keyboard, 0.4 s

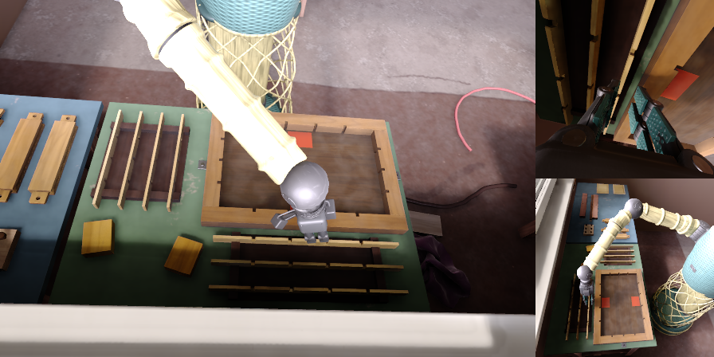R 195 759 314, 31 95 2, -2 -2 100, 27. Camera 836, 9 86 51, 99 -10 0

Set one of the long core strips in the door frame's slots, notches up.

> d7 f3 s4 e1 l2
